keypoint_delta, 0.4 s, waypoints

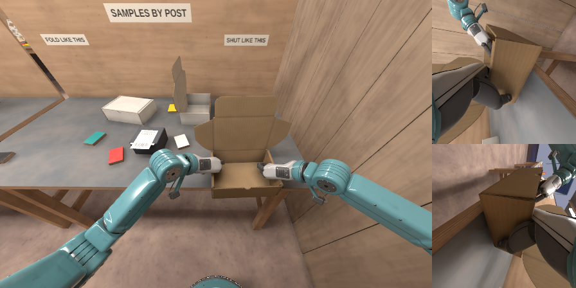R 205 467 339, 8 67 74, -100 8 3, 3, tips 10 37 123, 17 55 123, 3 55 124. L -16 458 337, 3 79 61, -100 8 -6, 4, tips 16 -39 122, 20 -58 124, 4 -59 124. Base. Head 0 45. Camera 1274, 0 71 71, 100 0 0

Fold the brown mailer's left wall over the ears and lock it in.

R502518498496495505505494504t508531486i503484493m501491496 L518524484475467532466474531t502488495i500507497m500504498 B500500500
